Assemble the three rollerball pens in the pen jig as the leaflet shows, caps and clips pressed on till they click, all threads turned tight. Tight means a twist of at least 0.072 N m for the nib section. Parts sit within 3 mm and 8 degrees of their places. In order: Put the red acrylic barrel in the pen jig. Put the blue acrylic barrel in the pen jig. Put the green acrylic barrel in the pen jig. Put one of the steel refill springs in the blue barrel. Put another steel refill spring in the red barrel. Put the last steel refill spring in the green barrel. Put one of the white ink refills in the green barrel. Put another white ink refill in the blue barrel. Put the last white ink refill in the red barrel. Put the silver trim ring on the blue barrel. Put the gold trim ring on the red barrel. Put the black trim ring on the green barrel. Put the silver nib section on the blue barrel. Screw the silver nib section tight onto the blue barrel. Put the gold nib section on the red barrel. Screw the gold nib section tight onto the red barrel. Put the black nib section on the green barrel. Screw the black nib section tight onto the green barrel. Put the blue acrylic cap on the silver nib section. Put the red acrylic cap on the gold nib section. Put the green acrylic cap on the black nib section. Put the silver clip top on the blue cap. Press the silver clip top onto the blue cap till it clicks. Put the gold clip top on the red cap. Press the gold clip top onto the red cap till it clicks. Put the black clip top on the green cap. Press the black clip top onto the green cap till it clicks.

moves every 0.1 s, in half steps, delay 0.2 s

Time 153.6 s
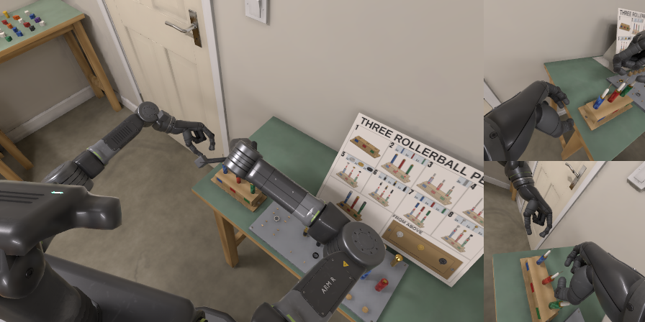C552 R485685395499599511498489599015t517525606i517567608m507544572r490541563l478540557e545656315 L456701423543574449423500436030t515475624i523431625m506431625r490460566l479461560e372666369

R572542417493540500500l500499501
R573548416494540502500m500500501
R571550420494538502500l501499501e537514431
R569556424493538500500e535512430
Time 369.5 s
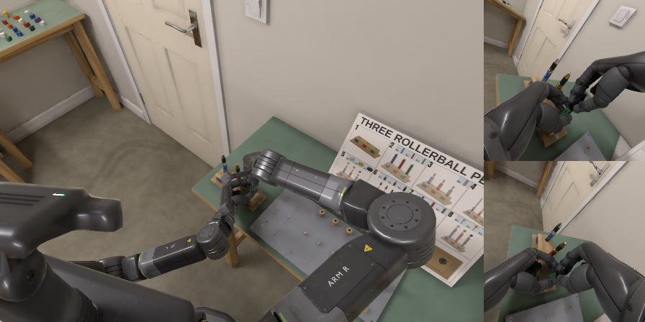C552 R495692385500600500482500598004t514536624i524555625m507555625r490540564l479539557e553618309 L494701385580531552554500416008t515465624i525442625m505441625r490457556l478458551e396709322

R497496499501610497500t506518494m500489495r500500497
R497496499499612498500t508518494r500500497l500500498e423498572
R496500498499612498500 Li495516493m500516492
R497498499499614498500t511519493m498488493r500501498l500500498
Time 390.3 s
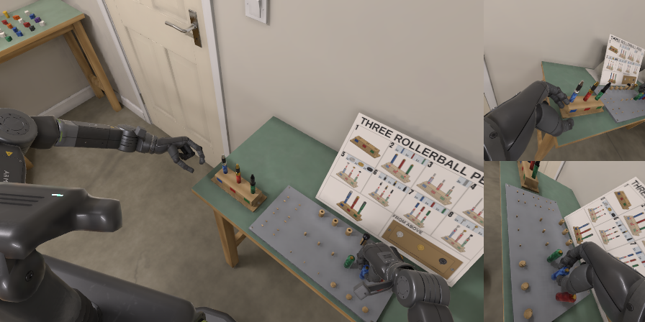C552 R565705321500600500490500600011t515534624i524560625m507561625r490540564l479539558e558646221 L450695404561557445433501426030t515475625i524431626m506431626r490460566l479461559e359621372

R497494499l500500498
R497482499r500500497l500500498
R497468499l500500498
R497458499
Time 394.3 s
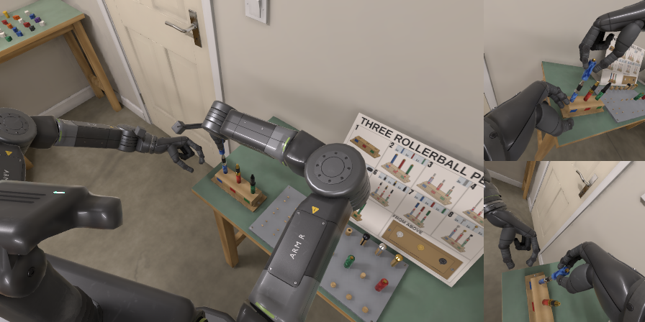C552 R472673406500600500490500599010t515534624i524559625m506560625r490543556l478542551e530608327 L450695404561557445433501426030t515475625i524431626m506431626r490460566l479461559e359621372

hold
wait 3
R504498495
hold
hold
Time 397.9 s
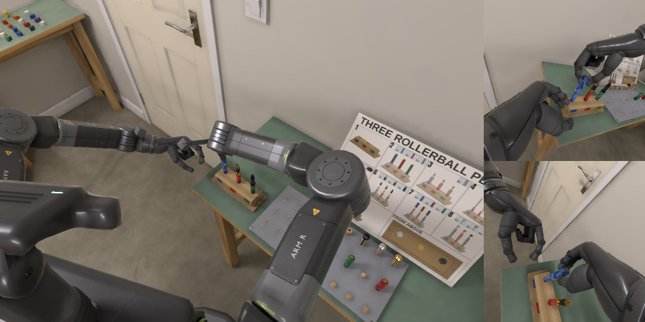C552 R472684405500600503490497599010t514534624i523558625m507560625r490543556l478542551e532614328 L450695404561557445433501426030t515475625i524431626m506431626r490460566l479461559e359621372

Rt501509497i499497499m499494497
Rt501508498m500494498
Ri500497499m500495498
Rt501508498i500498499l500500501
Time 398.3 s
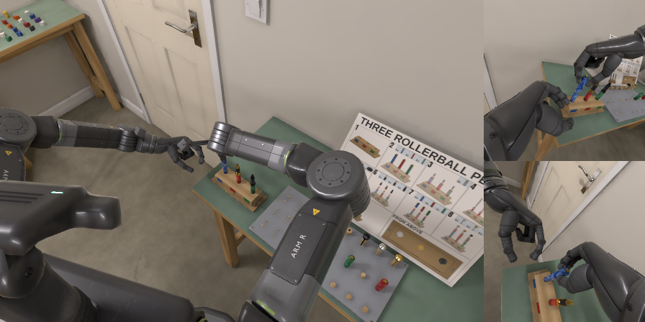C552 R472685405499600503490497599010t514534624i523559625m506560625r490543556l478542551e532615328 L450695404561557445433501426030t515475625i524431626m506431626r490460566l479461559e359621372

hold
Rt500507498r500499501l501499501
Rm500496498l501499501
R501498497500502500500t500504499i500499500m500498499
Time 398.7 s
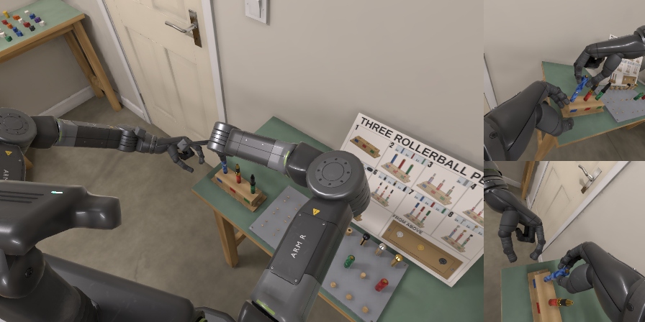C552 R472685405500600503490497599011t515534625i524559625m506560625r490543556l478542551e532615328 L450695404561557445433501426030t515475625i524431626m506431626r490460566l479461559e359621372

R501498497500504500500t501500500i500500501m500499500r500501499l499501500
R501498497500506500500t500499500i500501500m500501500
R502498499500508500500t500498500i500502500m500502500
R502490499t500498500m500502500
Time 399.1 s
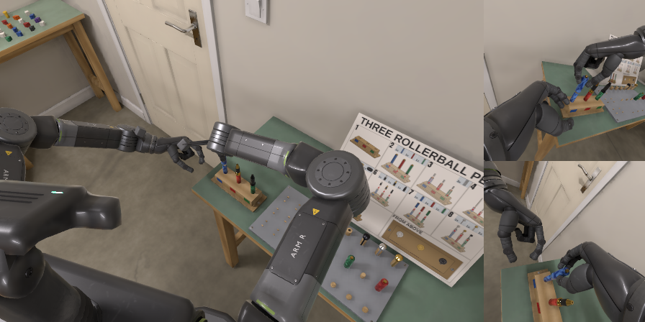C552 R472685405500600503491497600012t515533625i524560625m506561625r490542557l478541552e532615328 L450695404561557445433501426030t515475625i524431626m506431626r490460566l479461559e359621372

R501474497t500497500i500503500m500503500
R502452496t500492500i500508500m500507500r500498503l501500501e500474493
R505434494t500494500i500507500r500499503l501497503e501464487
R522436480r500498507l501498503e521462471
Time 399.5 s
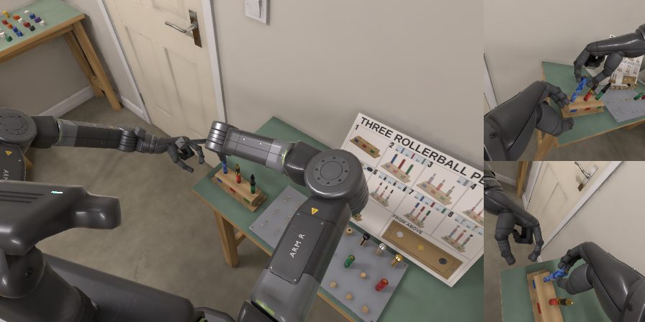C552 R472683405500600503495497600017t515530625i524562625m506563625r490543556l477542552e531614328 L450695404561557445433501426030t515475625i524431626m506431626r490460566l479461559e359621372

R548456453i500502500l501498505
R572480431r500500504
R587498421r500500502l501499504
R589510417497498499500r500500502l500500502e580504416
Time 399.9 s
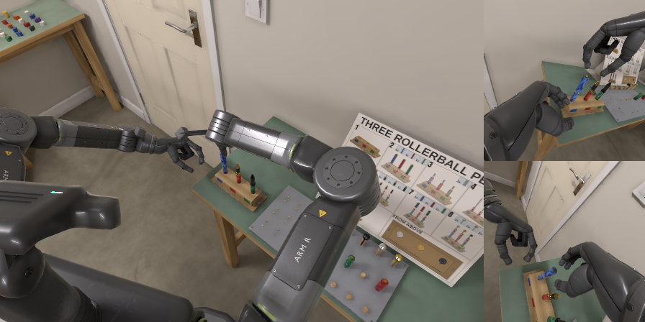C552 R476673401500600503495497600029t515525625i524569625m506569625r490541562l478540555e536607323 L449695404561557445433501426030t515475625i524431626m506431626r490460566l479461559e359621372

R589514417l500500502e572510414
R585514420r500499501e569512406
R587516418r500499501e564524403
R587514418500498500500e559526394
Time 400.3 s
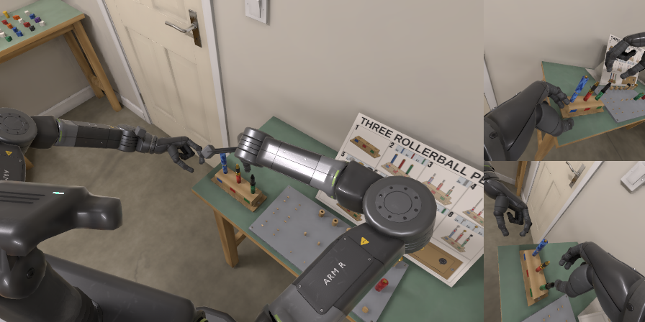C552 R493674386500600503494497600029t515524625i524569625m506569625r490541565l479539559e551608307 L450695404561557445433501426030t515475625i524431626m506431626r490460566l479461559e359621372

R587514418e552532389
R587512418e543536386
R585514420497498499500e535540384
R585516420e527546380
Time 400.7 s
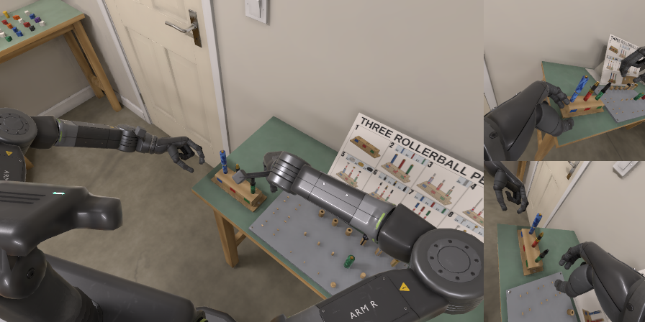C552 R510677371500600503493497600029t515524625i524569625m506569625r490540566l479539560e563613287 L450695404561557445433501426030t515475625i524431626m506431626r490460566l479461559e359621372

R585514420
R587514418
R587514418
R585514420497498499500
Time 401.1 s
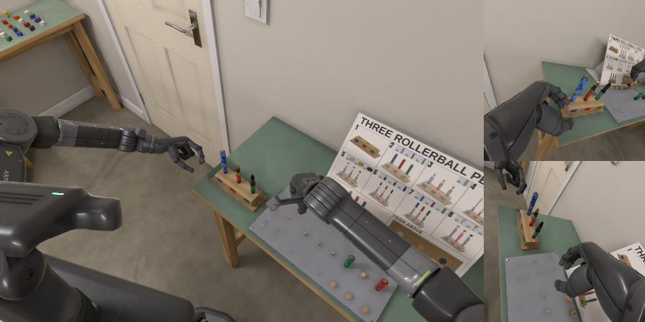C552 R527680356500600502492498600029t515524625i524569625m506569625r490540566l479539560e569622263 L450695404561557445433501426030t515475625i524431626m506431626r490460566l479461559e359621372

R585512420
R585514420e468566401
R585514420499498498500e463566411
R585514420
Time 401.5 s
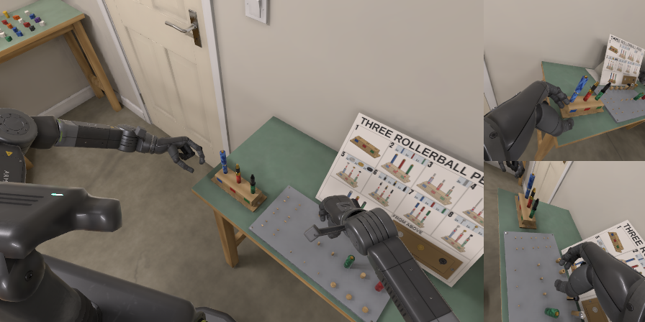C552 R544683340499600501491499600029t515524625i524569625m506569625r490540566l479539560e567634240 L450695404561557445433501426030t515475625i524431626m506431626r490460566l479461559e359621372

R585512420
R584518421
R581524423497498499500e464536452
R565538439e473528468
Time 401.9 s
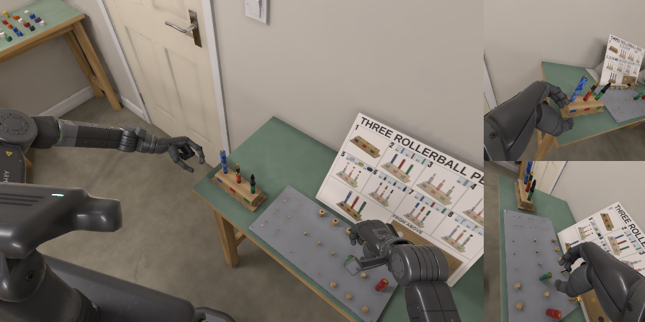C552 R561686325500600501491499600029t515524625i524569625m506569625r490540566l479539560e559646224 L450695404561557445433501426030t515475625i524431626m506431626r490460566l479461559e359621372

R540554463e482522481
R516562484
R504558495
R499544498
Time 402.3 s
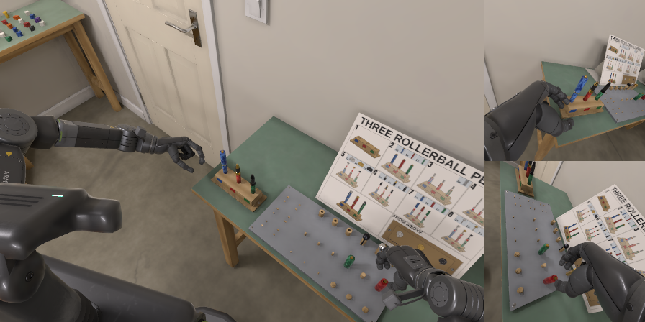C552 R574693313499600501490499599029t515524625i524569625m506569625r490540566l479539560e554651217 L450695404561557445433501426030t515475625i524431626m506431626r490460566l479461559e359621372

R497532499
R497520499
hold
hold
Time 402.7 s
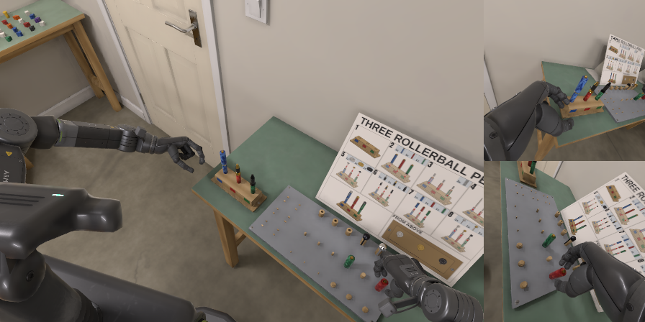C552 R574703312500600500490500599029t515524625i524569625m506569625r490540566l479539560e554652216 L450695404561557445433501426030t515475625i524431626m506431626r490460566l479461559e359621372

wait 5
R497498502
R495498503
hold
hold
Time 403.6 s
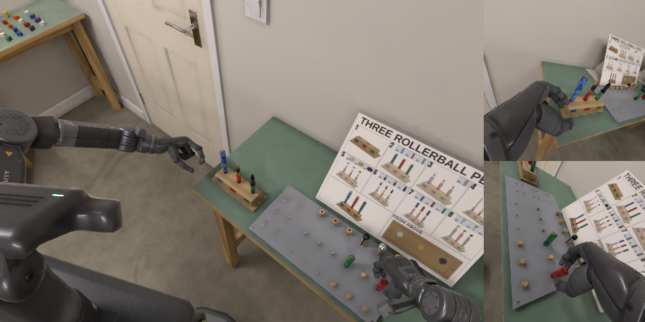C552 R574705312500600500490500599029t515524625i524569625m506569625r490540566l479539560e554651216 L450695404561557445433501426030t515475625i524431626m506431626r490460566l479461559e359621372

hold
Rt500504500i500498500m500497500
Rt500507500i500496500m500495500
Ri500496500m500495500
Rt500506500i500496500m500495500
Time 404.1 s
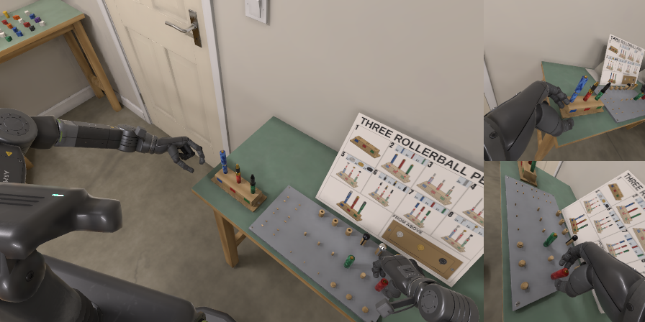C552 R574705313500600500490500599026t515526625i524568625m506568625r490540566l479539560e554651216 L450695404561557445433501426030t515475625i524431626m506431626r490460566l479461559e359621372

Rt500506500i500495500m500495500
Rt500506500m500495500
Rt500506500i500495500m500495500
Rt500501499i500495500m500500499
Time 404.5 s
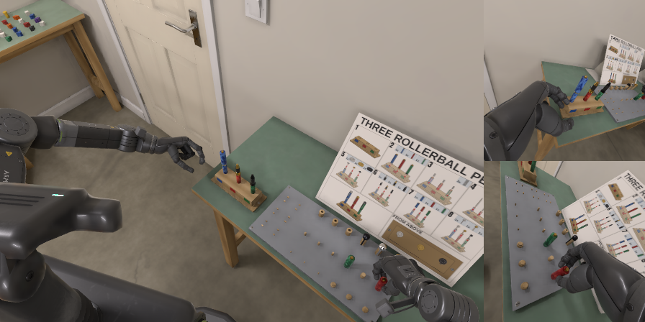C552 R574705313500600500490500599013t515533625i524563625m506562626r490540566l479539560e554651216 L450695404561557445433501426030t515475625i524431626m506431626r490460566l479461559e359621372

Rt500507497i499498499m500497498
Rt501513495i499497498m500495497r500500497l500500497
Rt502516495i499496498m500494498l501500497
Rt501512497r500500497
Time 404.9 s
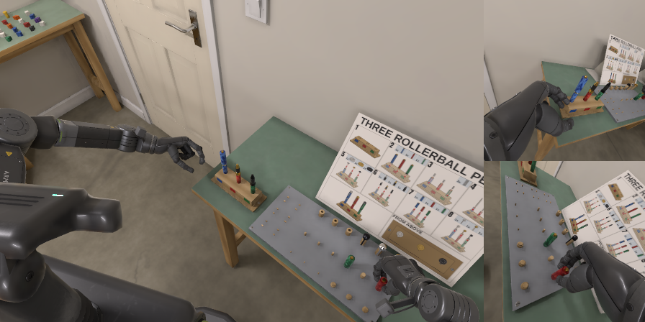C552 R574705313500600500490500599011t515534625i524561626m506561625r490540566l479539560e554651216 L450695404561557445433501426030t515475625i524431626m506431626r490460566l479461559e359621372

Rt501510497r500500497l501501497
hold
R497494499r500500497
R497484499t501511497r500500497l500500498
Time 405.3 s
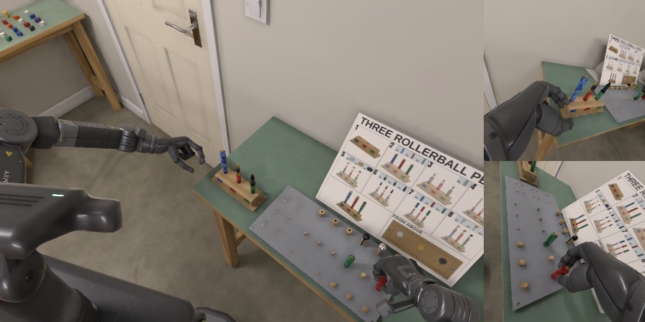C552 R574705313500600500490500599010t515536624i524561625m507560625r491540562l479540556e554651216 L450695404561557445433501426030t515475625i524431626m506431626r490460566l479461559e359621372

R497470499
R497458499t501512496r500501497l500500498
R497452499l500501498e499502498
R497446502i498494498e501502502
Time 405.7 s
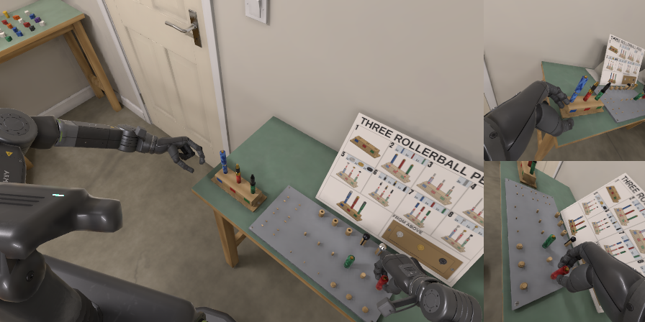C552 R574701313500600500490500599010t515535625i524561625m507560625r491540559l479540553e554651216 L450695404561557445433501426030t515475625i524431626m506431626r490460566l479461559e359621372

R491442508r499501499e506500508
R469440529
R445442550
R424452569t502512496m499494497r500502499l500501499
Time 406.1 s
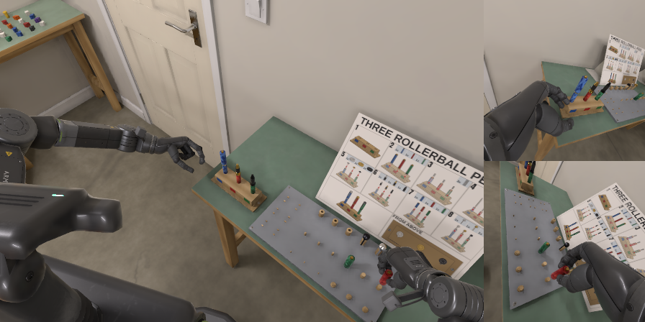C552 R573691314500600500490500599010t515536624i524561625m507560625r490541557l479541552e554651217 L450695404561557445433501426030t515475625i524431626m506431626r490460566l479461559e359621372

R413464579
R410472581
R407472581t501510497i499495498m500495498
R409472579
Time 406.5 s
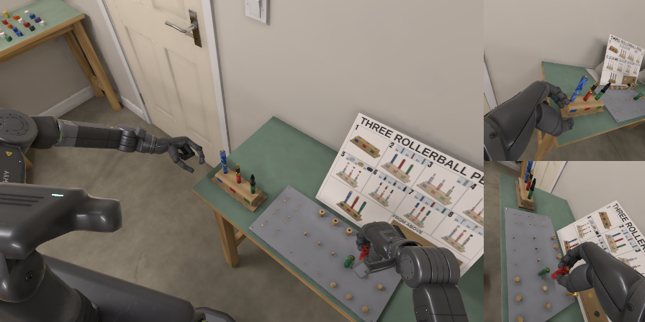C552 R559683327500600500490500599010t515536624i523561625m506560625r490543556l478542551e560645224 L450695404561557445433501426030t515475625i524431626m506431626r490460566l479461559e359621372

R407470581
R410472581
R409472579e514432612
R410472581e505424618
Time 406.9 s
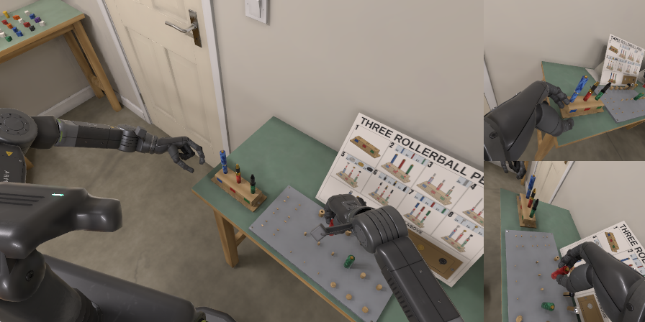C552 R542678342500600500490500599010t515535624i523562625m506560625r490543556l478542551e567633241 L450695404561557445433501426030t515475625i524431626m506431626r490460566l479461559e359621372

R412470580
R411472578t500511497
R409472577
R409472579t500513496i499494498
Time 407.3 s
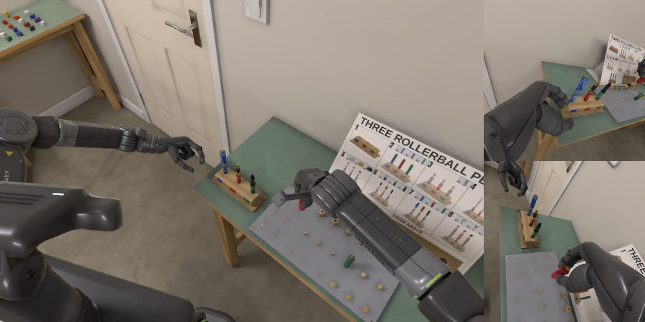C552 R525673358500600500490501599010t515535624i523562625m506560625r490543556l478542551e569620264 L450695404561557445433501426030t515475625i524431626m506431626r490460566l479461559e359621372

R409472579m500494498e454450617
R409472579
R411470578t501514495i499493498
R411472578t501515495m500493497
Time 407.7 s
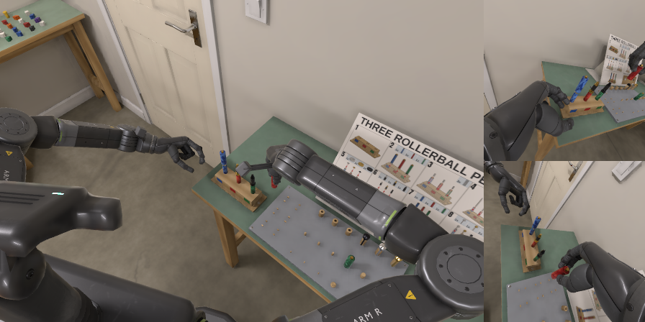C552 R507669373500600499490501599010t515535625i523561625m506560625r490543556l478542551e562610287 L450695404561557445433501426030t515475625i524431626m506431626r490460566l479461559e359621372

R412474577e428472593
R419492570
R433510561
R459530535
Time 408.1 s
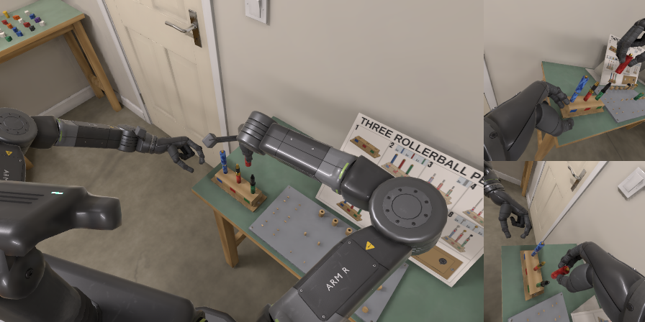C552 R490664389500600499490501599009t515536624i524561625m506560625r490543556l478542551e550603306 L450695404561557445433501426030t515475625i524431626m506431626r490460566l479461559e359621372

R481536515
R498534501
R502528496
R502516496
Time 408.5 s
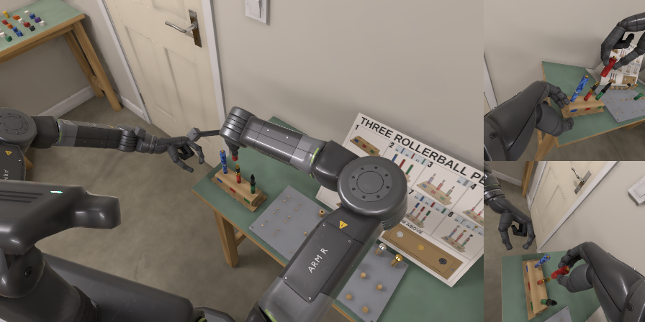C552 R482669396500600500490500599009t515536624i524561625m506560625r490543556l478542551e541604317 L449695404561557445433501426030t515475625i524431626m506431626r490460566l479461559e359621372

hold
hold
hold
hold
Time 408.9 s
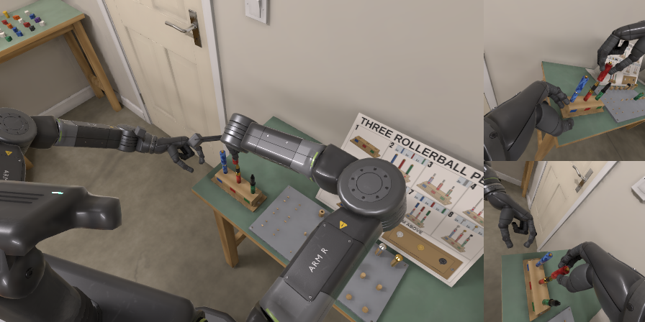C552 R483673396500600500490500599009t515536624i524561625m506560625r490543556l478542551e541607317 L450695404561557445433501426030t515475625i524431626m506431626r490460566l479461559e359621372

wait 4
R502498496
hold
hold
hold
R504500495503500501500t500516494i499491497m500492496
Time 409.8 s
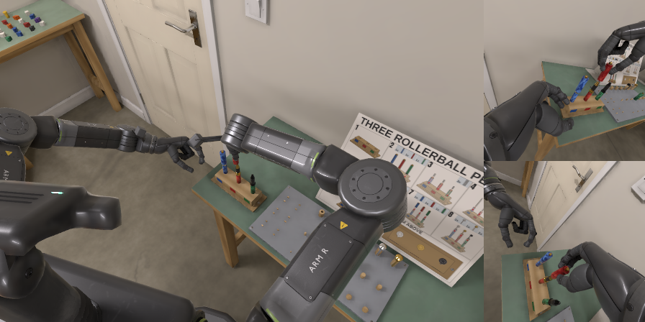C552 R483673395500600500490500599009t515536624i524561625m506560625r490543556l478542551e542607317 L450695404561557445433501426030t515475625i524431626m506431626r490460566l479461559e359621372

R505502494507500500500t501520493i499490497m500490496
R506504491510500500500t501521492e509502492
R506502491511500502500i498490497m499490496e509498489
R503506493e507506495
R502514496e504508499
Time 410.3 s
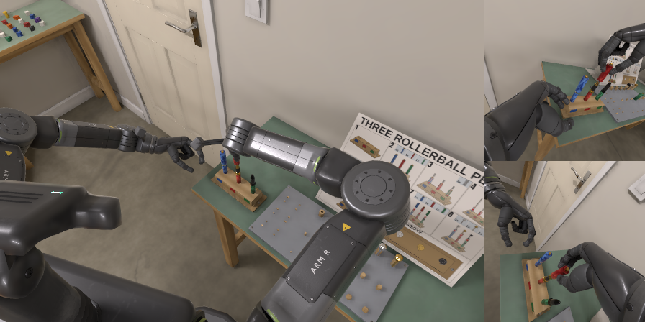C552 R484673395500600504490496599009t514536624i524561625m507560625r490543556l478542551e543607316 L450695404561557445433501426030t515475625i524431626m506431626r490460566l479461559e359621372

R499524498
R499534498
R499542498
R501544497
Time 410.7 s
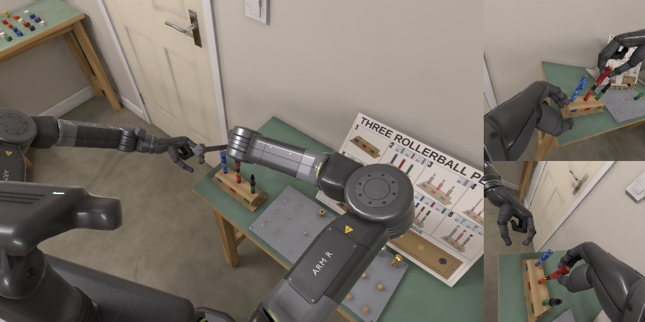C552 R484676394499600507490493599009t514536624i524561625m506560625r490543556l478542551e544608316 L450695404561557445433501426030t515475625i524431626m506431626r490460566l479461559e359621372

R501538497
R501526497
R501520497t503520492
R501518497
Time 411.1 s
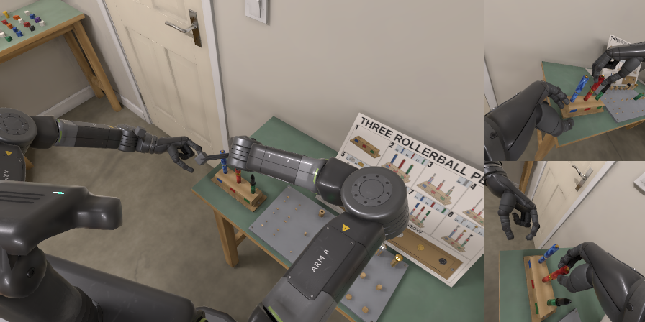C552 R484684394499600506490494599009t514536624i524561625m506560625r490543556l478542551e544613317 L450695404561557445433501426030t515475625i524431626m506431626r490460566l479461559e359621372

hold
hold
R502508496
R502500496
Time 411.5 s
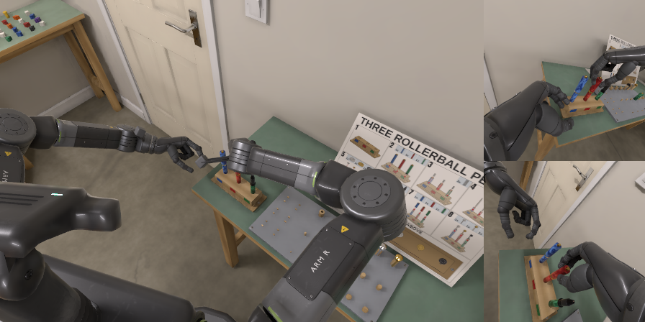C552 R484686395499600508490492599008t514537624i524561625m506560625r490543556l478542551e544614318 L449695404561557445433501426030t515475625i524431626m506431626r490460566l479461559e359621372

R502494496
R502488496
hold
R499490496
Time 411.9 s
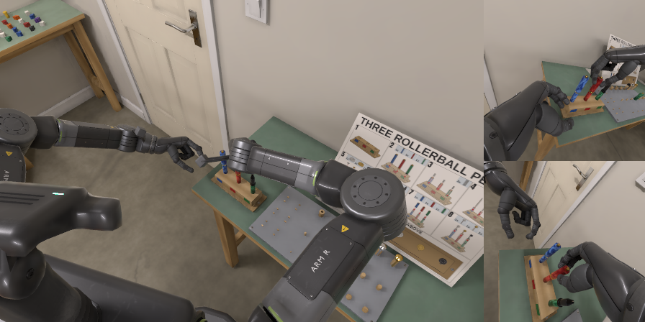C552 R484686395499600507490493599008t514537624i524561625m506560625r490543556l478542551e544614318 L450695404561557445433501426030t515475625i524431626m506431626r490460566l479461559e359621372

hold
hold
hold
R502502499t503518494m500491496
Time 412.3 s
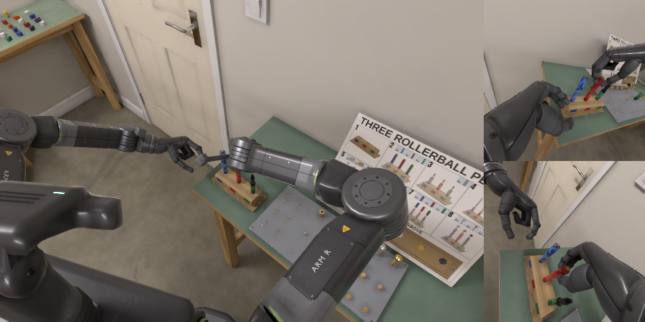C552 R484684394499600507490493599008t514537624i524561625m506560625r490543556l478542551e545613317 L450695404561557445433501426030t515475625i524431626m506431626r490460566l479461559e359621372

R502504499t503515495i498492497m500492496e497496502
R501504497t503513496i498493497m500493497
R499500498t502512497i498494498m500494498
Rt501507498i499496499m500496499
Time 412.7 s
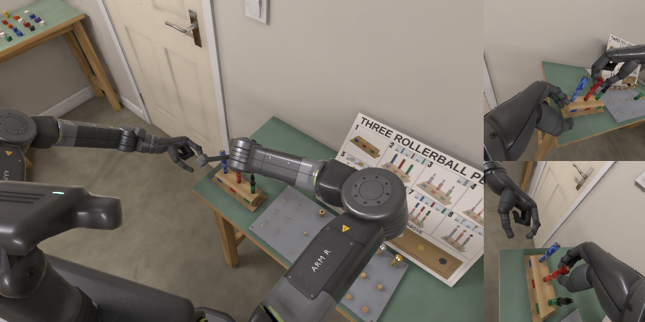C552 R484685394499600506490494599009t515536624i524561625m506560625r490543556l478542551e544614317 L450695404561557445433501426030t515475625i524431626m506431626r490460566l479461559e359621372

Rm500497499
Rr500500501l500499501
R501498497500502500500t500504499i500498499m500498499
R501498497500504500500t500501500i499500500m500499500r500500499l500501500
R501498497500506500500t500499500i500501500m500501500r500500499l500501499
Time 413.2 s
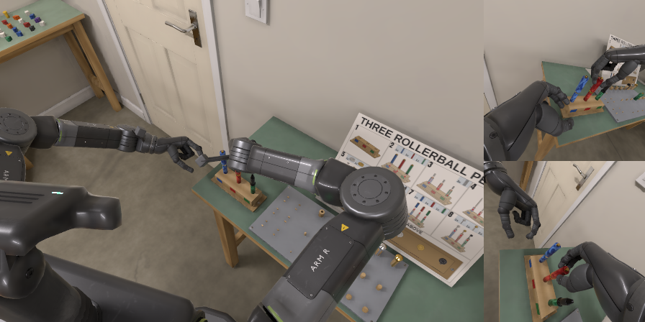C552 R484685394499600506490493599010t515535625i524561625m506560625r490543556l478542551e544613318 L450695404561557445433501426030t515475625i524431626m506431626r490460566l479461559e359621372

R499498498500508500500t500499500i500502500m500502500
R501490497t500498500i500503500m500503500
R501476497500504500500t500497500i500503500m500503500
R503454498t500491500i500508500m500508500r500500503l501498503
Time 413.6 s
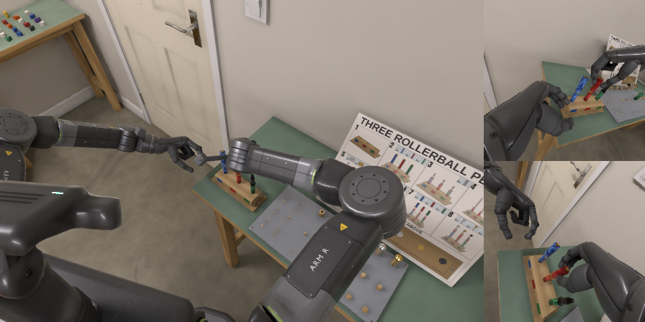C552 R484685394500600506494494600014t515533625i524563625m506561625r490543556l478542550e544613318 L450695404561557445433501426030t515475625i524431626m506431626r490460566l479461559e359621372

R504438495t500492499i500506500r500499503l500499503
R518438480i500503500m500505500r500498507l500499504
R544454458500498500500r500499503l500499502e538476445
R570482435497498499500i500499500l501498504e554490427
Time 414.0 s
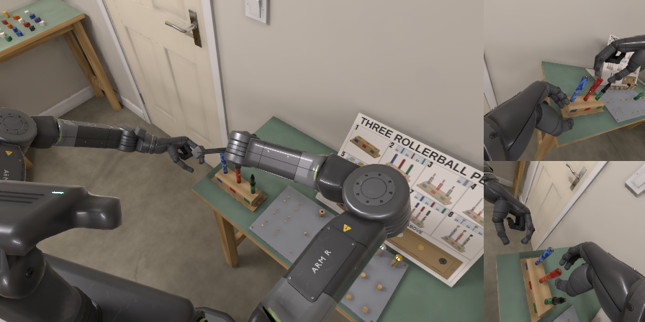C552 R484677394500600507495493600029t515525625i524570625m506569626r490542558l478541553e544610316 L450695404561557445433501426030t515475625i524431626m506431626r490460566l479461559e359621372

R583504423r500500502e564506413
R584516421497498499500r499500503l501499503e565520407
R585518420497498499500r500500502e560526400
R584518421r500500502l500500502e552532399
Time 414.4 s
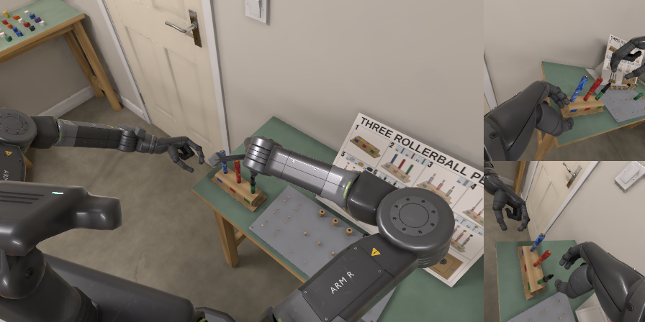C552 R497674382500600506494494600030t515524624i523569625m506570626r490541562l478539557e553607304 L450695404561557445433501426030t515475625i524431626m506431626r490460566l479461559e359621372

R584520421497498499500e548534390
R584520421497498499500e540538385
R584520421r500499501e530546385
R582520422497498499500e523560382
